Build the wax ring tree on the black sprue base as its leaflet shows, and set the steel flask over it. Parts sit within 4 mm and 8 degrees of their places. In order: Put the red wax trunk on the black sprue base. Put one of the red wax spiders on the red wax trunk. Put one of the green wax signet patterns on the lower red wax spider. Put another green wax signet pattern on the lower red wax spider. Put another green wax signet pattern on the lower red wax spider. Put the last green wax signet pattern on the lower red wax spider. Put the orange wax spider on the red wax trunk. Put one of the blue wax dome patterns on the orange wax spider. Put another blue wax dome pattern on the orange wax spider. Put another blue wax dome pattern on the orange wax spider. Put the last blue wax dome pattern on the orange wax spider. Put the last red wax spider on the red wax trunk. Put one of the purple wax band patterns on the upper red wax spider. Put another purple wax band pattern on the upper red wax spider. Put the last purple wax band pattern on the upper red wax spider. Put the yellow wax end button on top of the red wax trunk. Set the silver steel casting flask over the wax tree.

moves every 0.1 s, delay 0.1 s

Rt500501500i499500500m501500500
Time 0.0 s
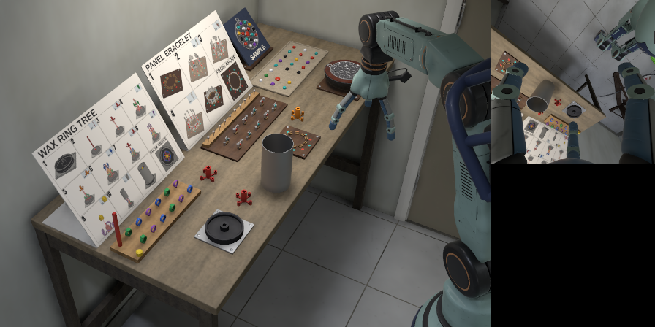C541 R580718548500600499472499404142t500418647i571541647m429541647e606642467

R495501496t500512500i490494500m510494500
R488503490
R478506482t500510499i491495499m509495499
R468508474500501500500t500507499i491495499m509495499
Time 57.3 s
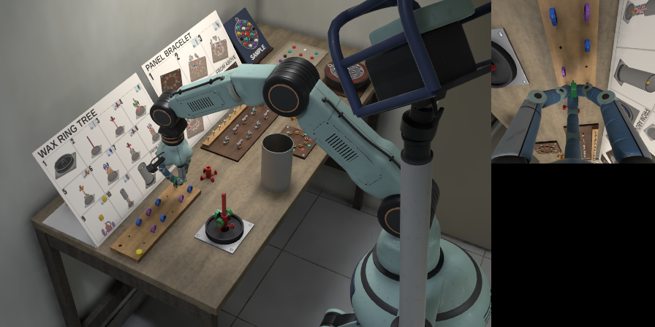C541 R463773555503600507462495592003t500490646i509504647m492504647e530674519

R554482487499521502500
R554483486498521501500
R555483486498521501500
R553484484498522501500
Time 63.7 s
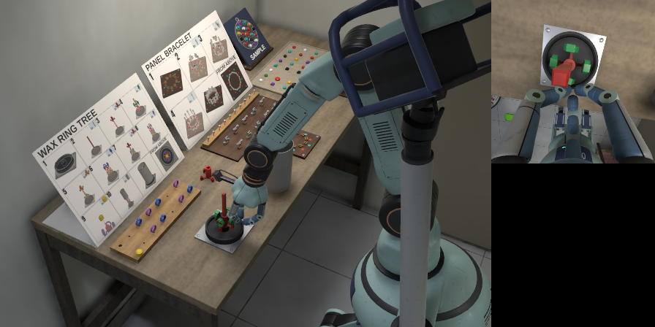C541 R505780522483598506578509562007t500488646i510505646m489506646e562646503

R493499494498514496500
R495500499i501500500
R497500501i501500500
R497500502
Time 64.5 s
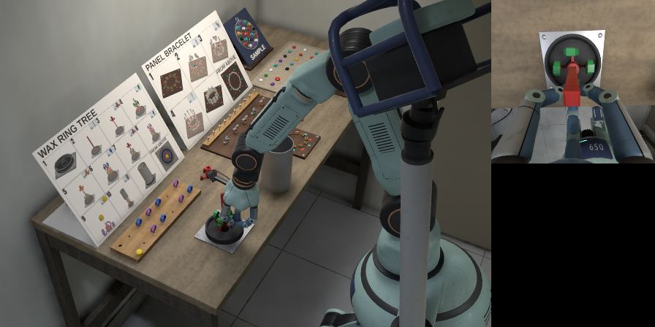C541 R502780520490599506587506549007t500488646i510505647m490506646e558648503

hold
R505495497
R509490495500499500500t500493500i506504500m494503500
R507483496500493498500t500489500i510506500m490506500
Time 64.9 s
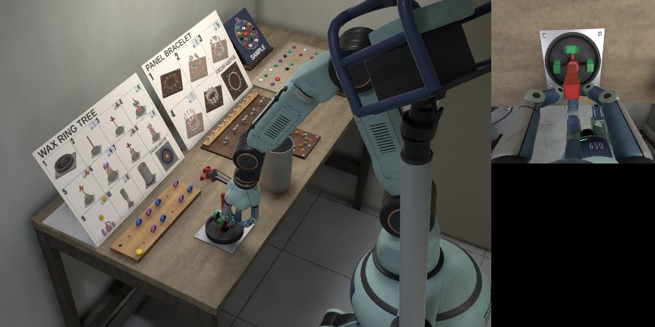C541 R503778520489599506587506549008t500488646i510506647m490506646e559647502

R501479499499485496500
R494477503499475494500
R489478506498469492500
R489483506498473493500
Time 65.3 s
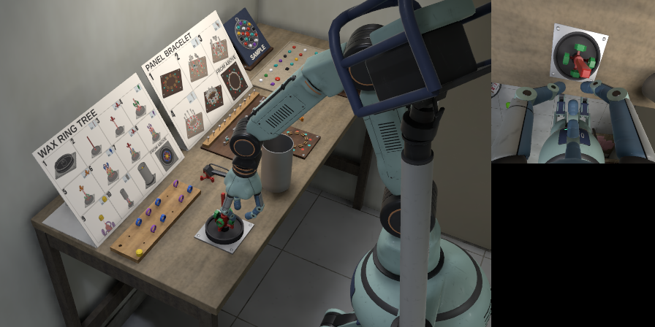C541 R503769520494600503570502571029t500478646i519511647m480511646e565645501

R492489505498481496500
R496494502499490498500
hold
hold
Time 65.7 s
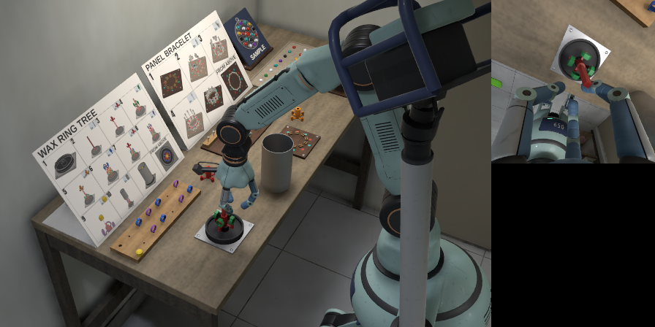C541 R500765521500600500552500586030t500477646i520511647m480512646e563646502

hold
R504497508
R508492519500501500500
R512487532
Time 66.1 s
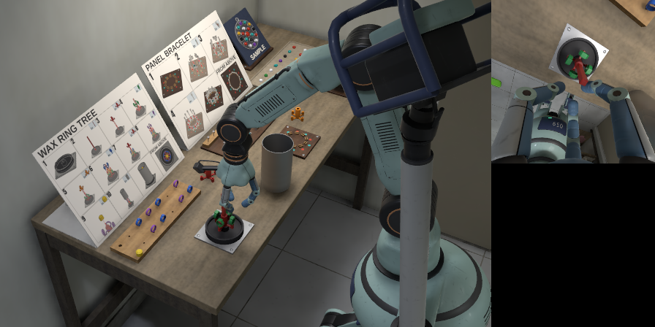C541 R501764523500600500551500586030t500477646i520511647m480512646e563646502

R515483541500501500500
R518480546
R519479548501501500500
R519479550
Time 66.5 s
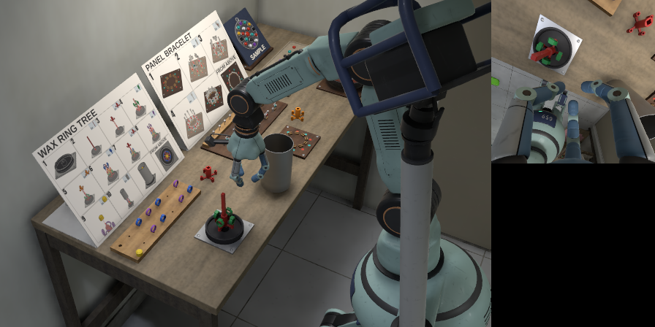C541 R507757538499600499552501585030t500477646i520511647m480512646e568644504

R519480550501501499500
R519484551501502499500
R519489552
R520494552501501499500
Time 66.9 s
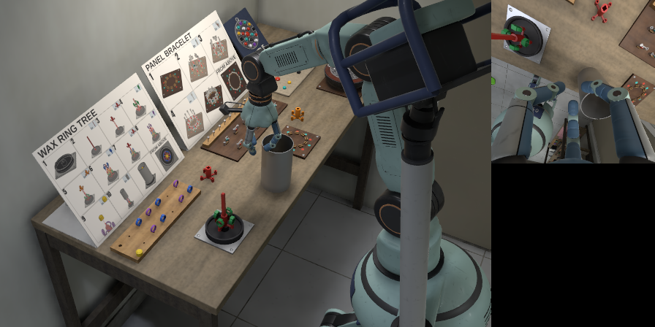C541 R516748563499600500554501584030t500477646i520511647m480512646e570644508

R521498553
R520500553501501500500
R520501553501502500500
R520501553
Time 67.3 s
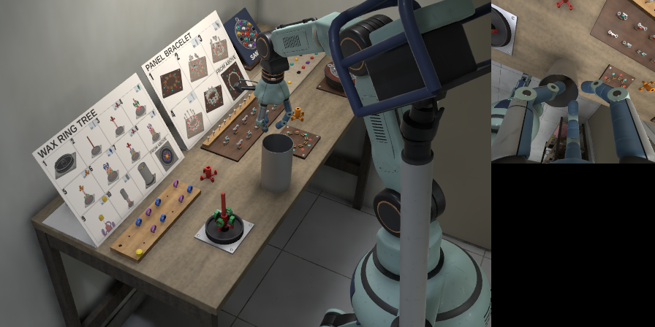C541 R525747585499600500556501583030t500477646i520511647m480512646e567648518

R520501553501501499500
R520502553501501499500
R520505553
R520513551501501500500
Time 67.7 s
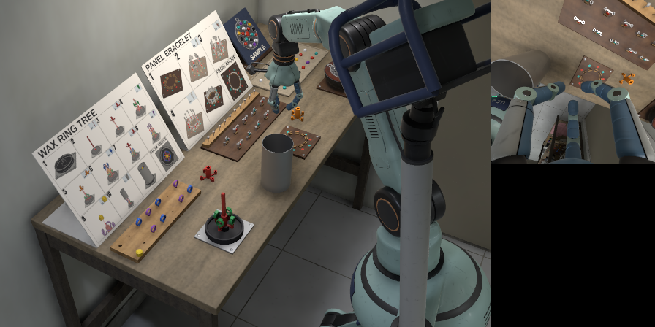C541 R533748608500600500557500582030t500477646i520511647m480512646e566655532

R519521548501502500500
R518527546
R516530544501501500500
R517532544
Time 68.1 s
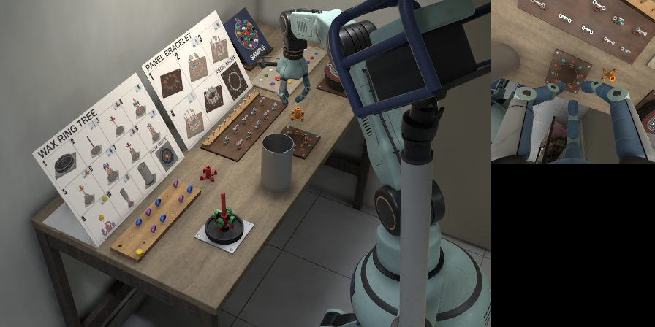C541 R541757629500600500559501581030t500477646i520511647m480512646e566666549

R516532543501501500500
R516531542
R515528539501501500500
R511522530501501500500
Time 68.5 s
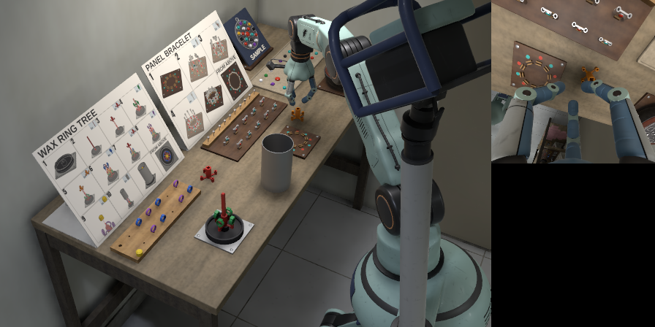C541 R548770648500600499560501580030t500477646i520511647m480512646e569684565

R507515520501501500500
R503508510
hold
hold
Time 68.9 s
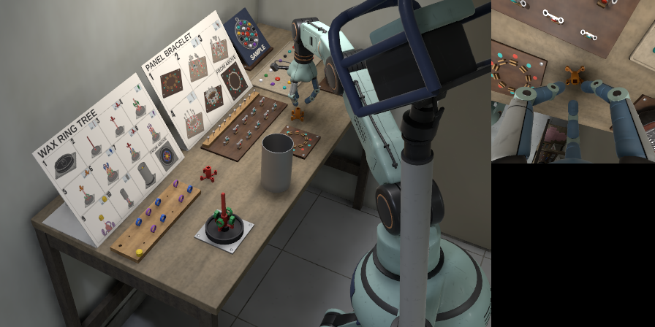C541 R551776655500600500561500580030t500477646i520511647m480512646e571697572

hold
R499506502
R498512503
R498516502
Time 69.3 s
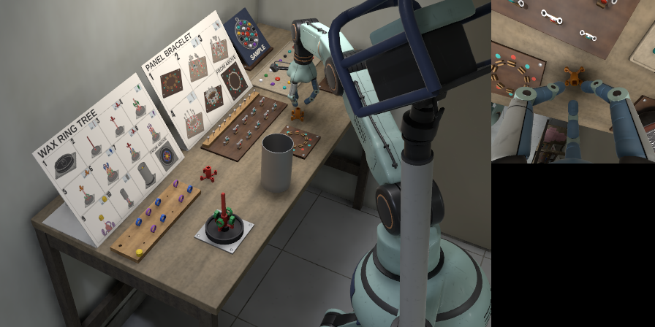C541 R551777656500600500561500580030t500477646i520511647m480512646e571698572

R499517501t500504500i496498500m504498500
R500516500
R500513500t500504500i496498500m504498500
R500507500t500504500i496497500m504497500
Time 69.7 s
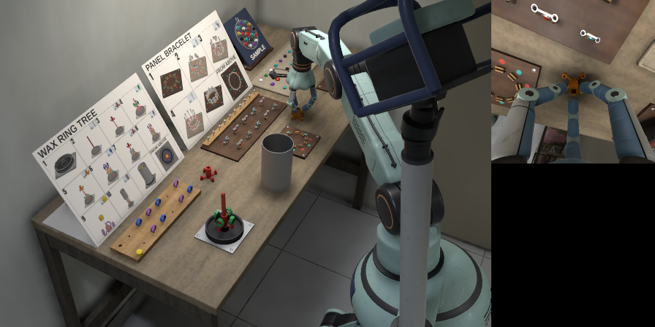C541 R550784656500600500561500580023t500481646i517510647m483510646e570702574

Rt500504500i496497500m504497500
R500500500t500504500i495497500m504497500
Rt500504500i495498500m504498500
Rt500500501i499500499m501500499
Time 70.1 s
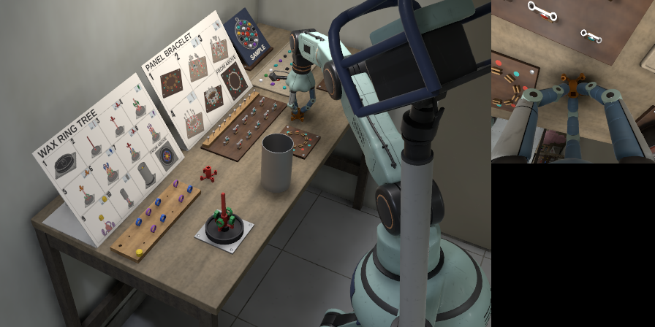C541 R550785656500600500561500580014t500485647i513507647m487507647e570702574

Rt500503498i494497496m506497497
R500499500t500508496i489494494m511494494
R500490500t500510494i486492492m514492492
R499481498
R495474488500501500500
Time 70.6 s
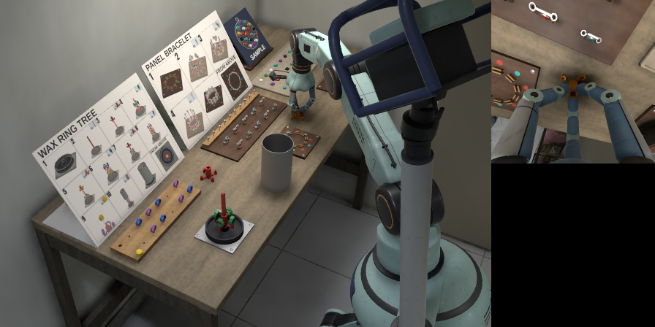C541 R550785656500600500561500580012t500486646i512507646m488507646e570702574

R490473476500502500500t500509496m512493493
R484471465500503500500
R481472458500503500500
R480472455499504500500
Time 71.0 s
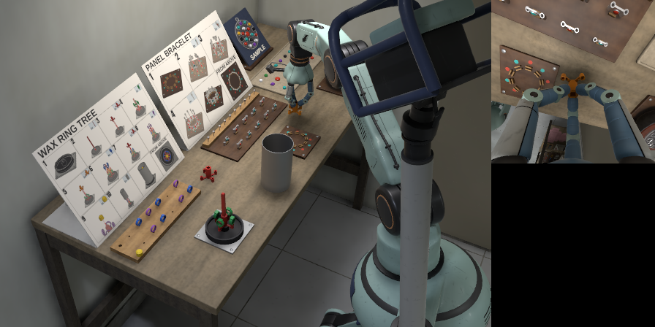C541 R546772647500600501563500578011t500486646i512507646m488506646e568686566

R481472454499504500500
R481472453499504500500
R480472454499504500500
R480472455499504500500
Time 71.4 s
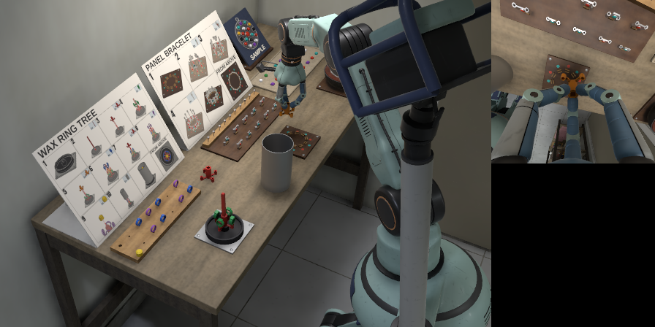C541 R538761627499600501567500574011t500486646i512507646m488506646e565668549

R480472455499504500500
R480472454499504500500
R479472453499504500500
R479475453499504500500
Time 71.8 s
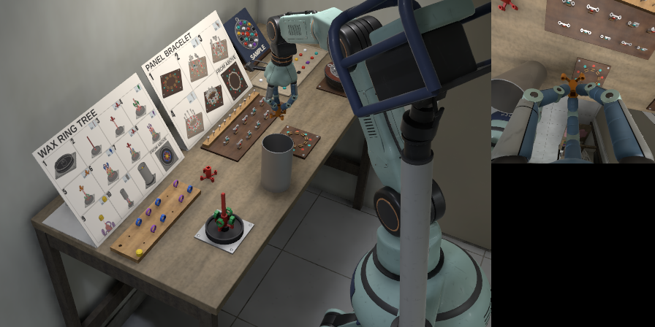C541 R530748607500600501571499570011t500486646i512507646m488506646e565656533

R479479452499504500500i488492493
R478487450499504500500
R477494449499505500500
R477500448499505500500
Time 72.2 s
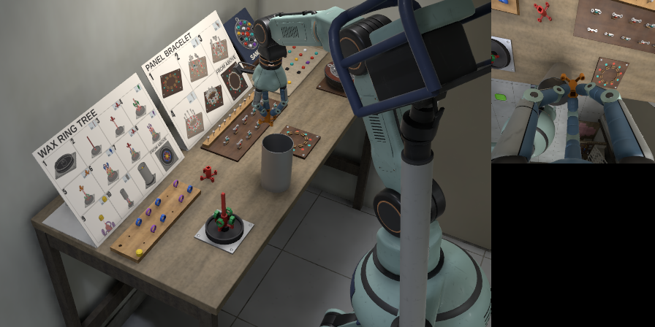C541 R521740586500600501575499566011t500486646i512506646m488506646e567648518

R478503448499504500500
R477504448499504501500
R477504448499504501500
R477505447499504500500
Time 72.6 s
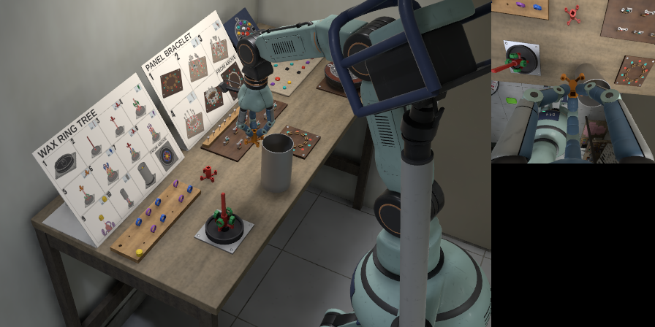C541 R511741563500600502580499560011t500486646i512506646m488506646e570644508

R477505447499504500500
R477505448499504501500
R478504449499504501500
R481504454499503500500
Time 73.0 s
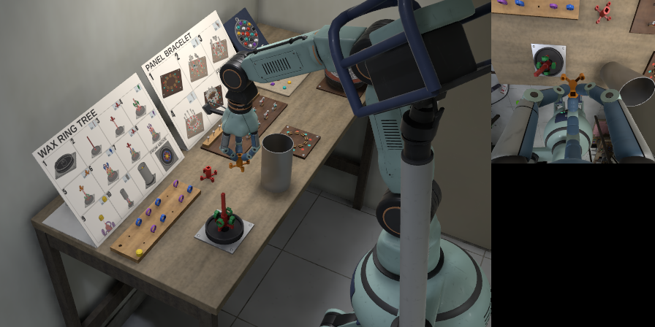C541 R502743541500600502583499555011t500486646i512506646m488506646e570643502

R484505464499503500500
R490509478
R495513490
R498510497
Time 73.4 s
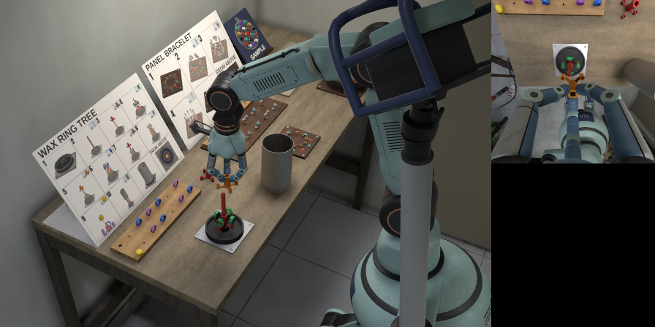C541 R495745525500600502585499552011t500486646i512506646m488506646e569643500

hold
hold
hold
R497503502499502500500
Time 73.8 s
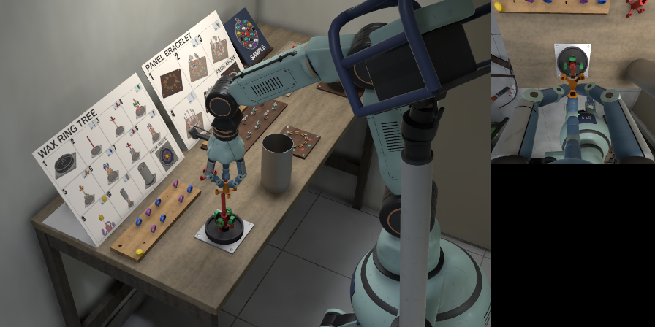C541 R495748524500600501585499552011t500486646i512506646m488506646e567644500

R494505504
R494506504500502500500
R497506502500501500500
R499508500
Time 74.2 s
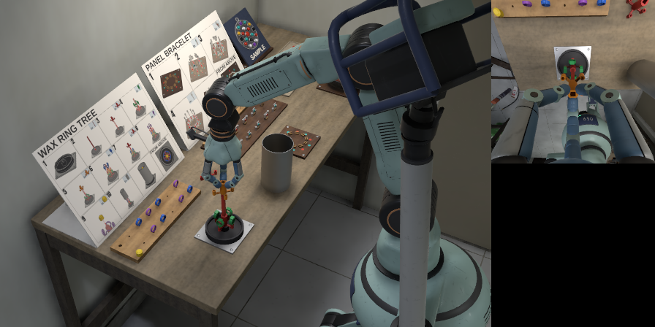C541 R493750526500600500587500550011t500486646i512506646m488506646e565645501

R500508500
R500505500
hold
hold
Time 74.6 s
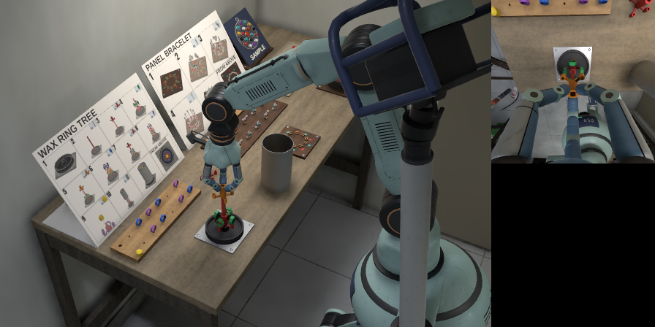C541 R493752526500600500587500550011t500486646i512506646m488506646e563646502

R501508500
R501517500
R501524500501500501500
R501527499
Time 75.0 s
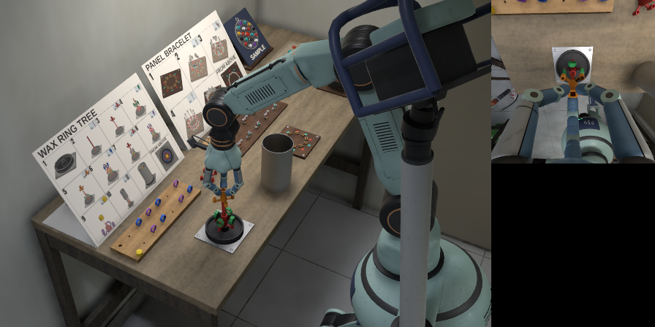C541 R493757526500600500587500550011t500486646i512506646m488506646e562646502

R501526499
R501522500
R501517500
R500511500
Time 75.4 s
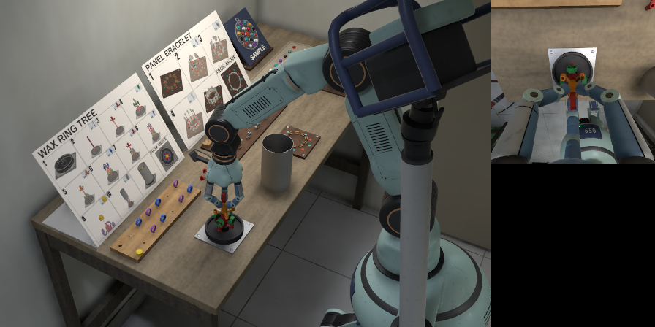C541 R494768525500600501587500550011t500486646i512506646m488506646e557649504

R500505500
hold
R500500500
hold
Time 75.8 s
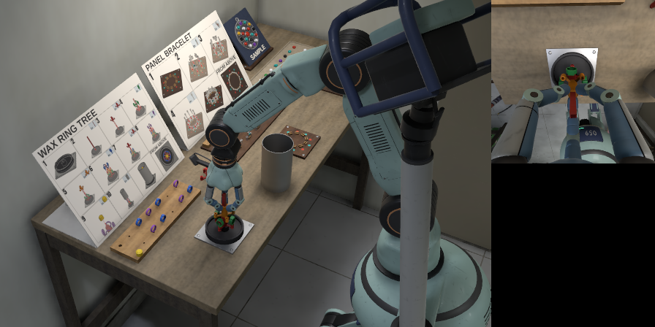C541 R494770525499600501587500550011t500486646i512506646m488506646e556649505

hold
Rt500508496i491494495m509496496
Rt500503499i497498499m503498499
Rt500499500i501501500m499500500
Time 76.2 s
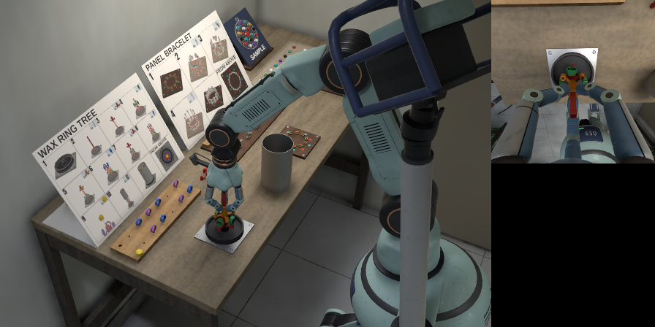C541 R494770525499600501587500550011t500486646i512506646m488507646e556649505

Rt500497500i503501500m497501500
Rt500495500i504502500m496502500
Rt500492500i507505500m493504500
Rt500494500i505504500m495504500
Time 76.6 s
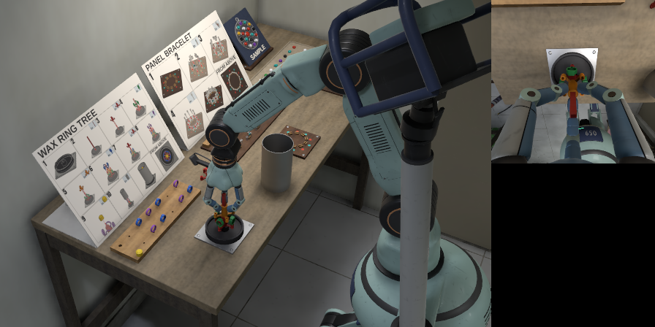C541 R494770525499600501587500550020t500482646i516508647m485508646e556649505

hold
hold
hold
R500491500
R500480499
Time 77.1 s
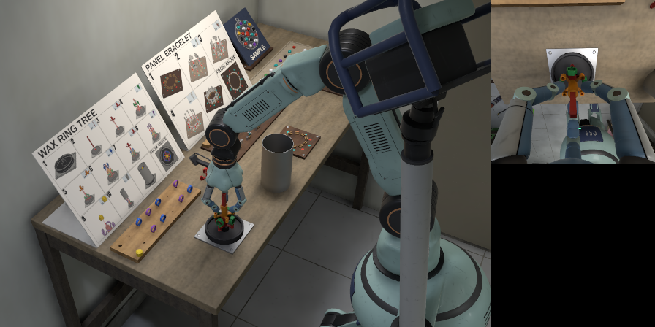C541 R494770525499600501587500550030t500477646i520511647m481512646e556649505

R500468499
R499463500500498500500t500504500i496498500m503498500
R491468501500492500500
R481480503500484499500i496497500m503498500
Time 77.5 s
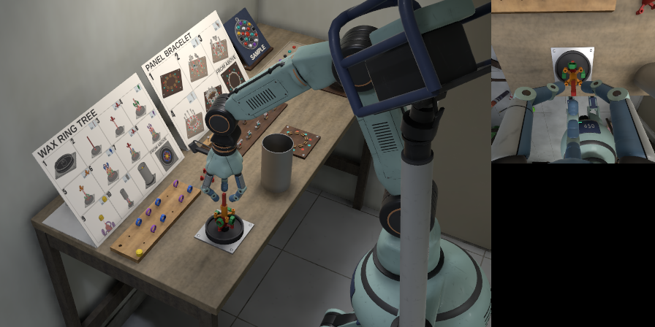C541 R493758525499600501586500551028t500478646i519511647m481511646e562646502

R470496505500472499500t500504500i496498500m504498500
R462511506500462499500t500499500i499499499m500499500
R459523506500457499500t500503499i495497498m504497498
R460530506501456500500t500502500i499499500m502499500
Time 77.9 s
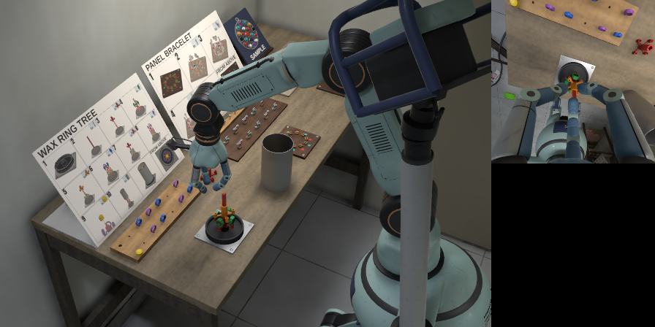C541 R482754527500600501560500580019t500482646i515508646m485509646e554650504

R461533506500454500500t500503499i496498498m504498498
R461533506500455500500t500506498i492496496m508496496
R462533506500456501500t500498501i501501501m498501501
R465531506500459501500t500501500i499499500m501499500
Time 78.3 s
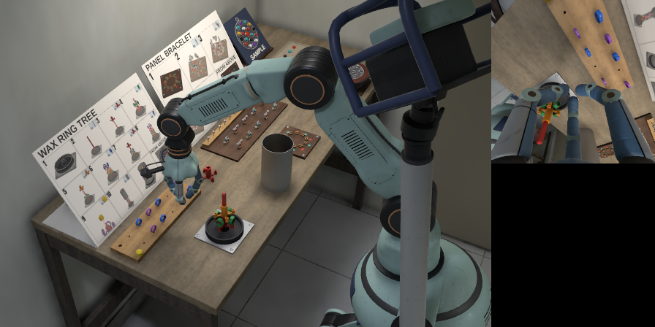C541 R464768530501600500498500600010t500485645i510506644m489506644e537663509

R474523504500469501500t500504498i495497498m505497498
R482516503500479501500t500500501i501500500m499500500
R491508501500489501500i505503503m496502503
Rm495503503
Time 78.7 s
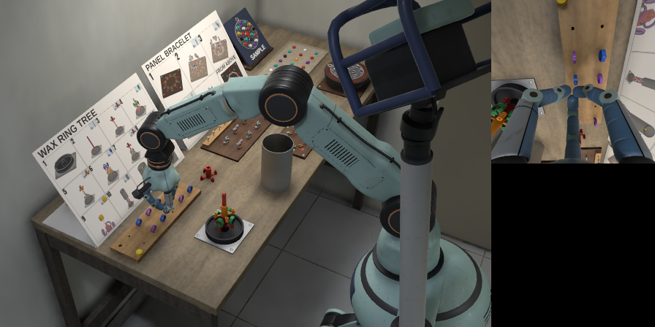C541 R453778531501600500452500588004t500488644i507504643m492505643e526675511

Ri504502502
hold
R500501501501500500500
R501508501503500499500
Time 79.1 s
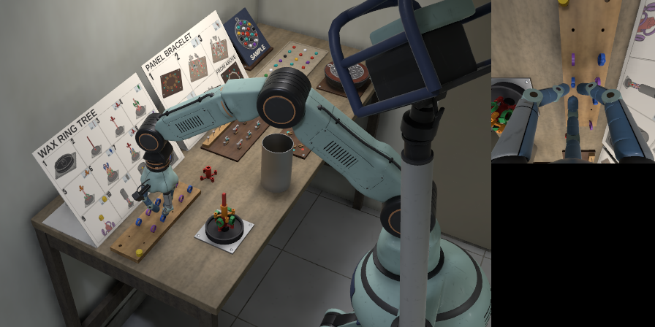C541 R452779531500600500449500586014t500485646i513508647m487507646e526676511

R501515501504500498500
R501517501
R500516501501500499500
R500510501
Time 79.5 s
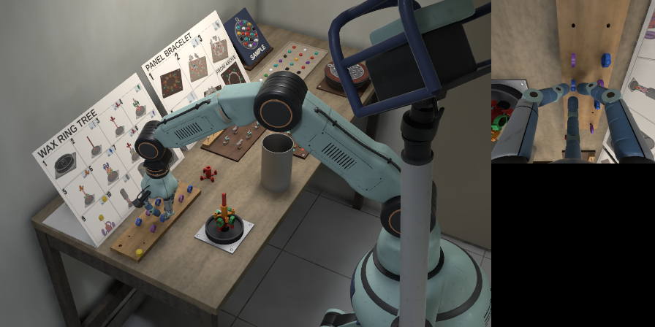C541 R452784532502600504449498586015t500485646i514508647m487507646e524678511

hold
hold
Rt500505500i495497500m504498500
hold
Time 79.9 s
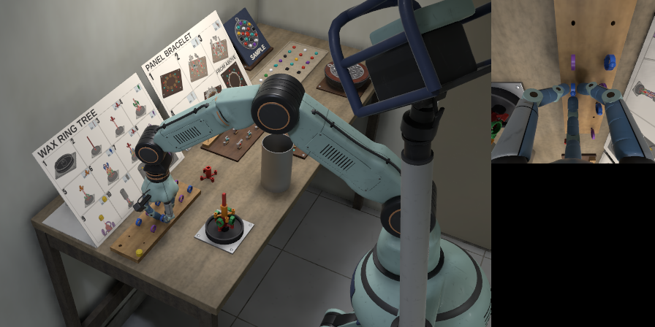C541 R452786532502600504449498586015t500485646i514508647m487507646e523679511

R501500501t500505500i495497500m504498500
Rt500505500i495497499m504498500
R500500500t500505500i495497499m504498500
Rt500503500i497499500m502499500
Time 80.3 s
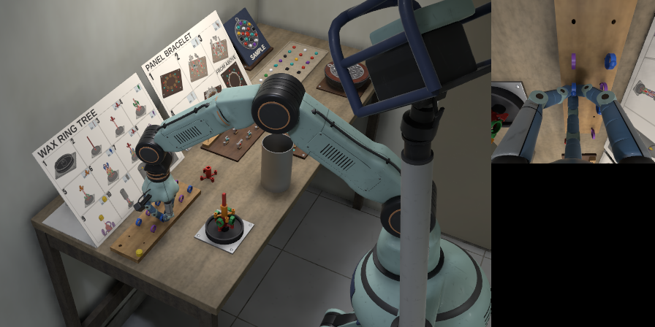C541 R453786532502600504449498586002t500492647i508504647m491505647e523679511

Rt500500499i498499499m501499499
hold
hold
R501500501t500501499
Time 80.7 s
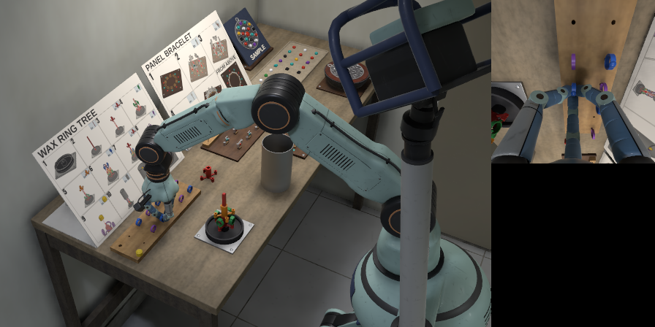C541 R452786532502600504449498586002t500491647i507504647m491505647e523679511

Ri499499499
hold
hold
hold
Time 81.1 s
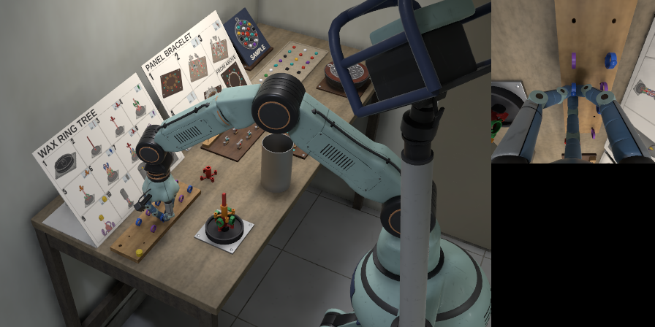C541 R453786533502600504449498586002t500491646i508504647m491505647e523679511

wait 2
R500495500
R500488500
R501480500
R504475501500501500500
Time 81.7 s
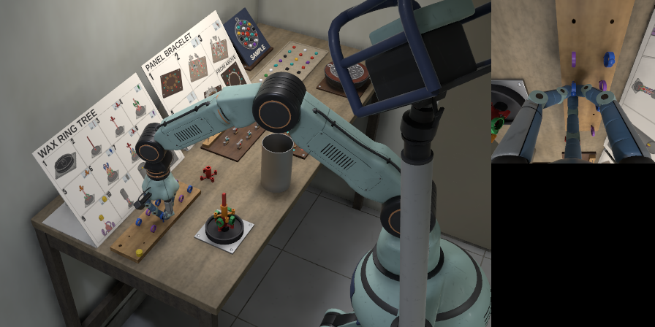C541 R453784533503600504449498586002t500491646i508504647m491505647e524678511

R517474503500503500500
R530474506500505500500
R541473508500506500500t500501500
R546473508500507500500
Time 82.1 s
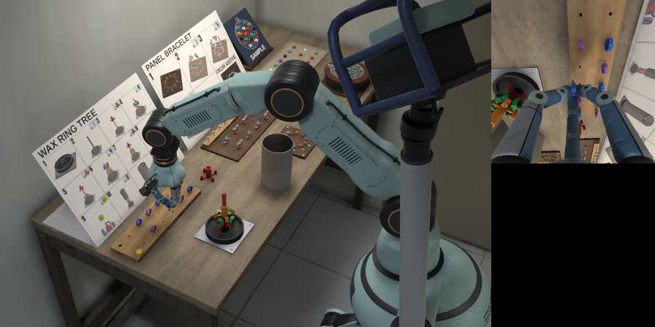C541 R460773534502600504452497588002t500491646i508504647m491505647e531669510

R548472509499507500500
R549472509499507499500
R551475507499508499500m502500499
R551481502500508499500
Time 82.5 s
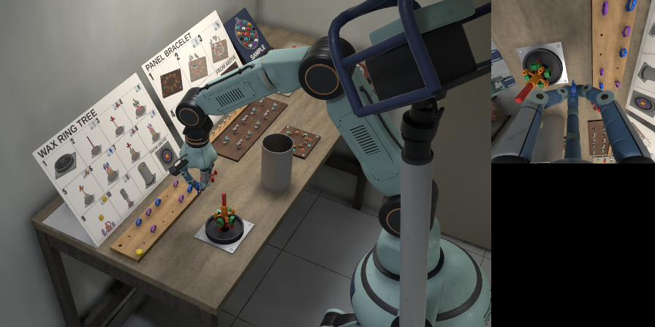C541 R480761538501600503462497592002t500491647i508504647m491505647e549654509

R548495491500508499500
R542510480499508499500
R528519477499507499500m501499499
R513521480500505500500
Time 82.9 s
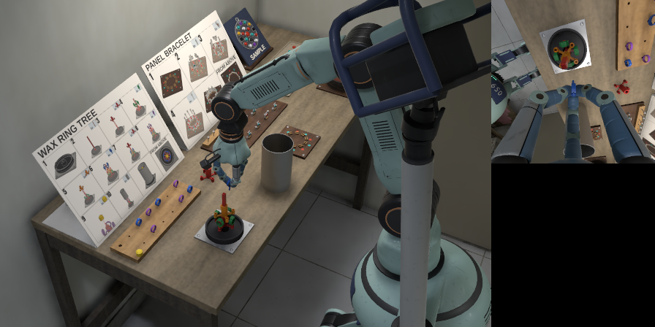C541 R501759534502600503473498596002t500491647i508504647m492505646e564646504

R498519486500503500500
R490515493
R491509497499501500500
R496503499
